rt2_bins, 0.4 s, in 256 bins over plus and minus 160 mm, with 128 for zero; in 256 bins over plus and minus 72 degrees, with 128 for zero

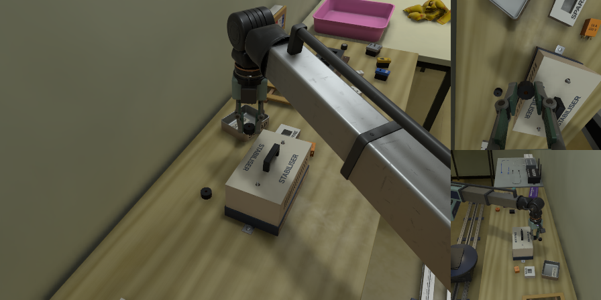R 749 -479 146, 0 0 -100, -93 -37 1, 26. Camera 488 101 639, 37 -65 -67, -88 -47 -3

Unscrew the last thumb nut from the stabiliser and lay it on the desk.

0 156 137 99 128 128 114 255
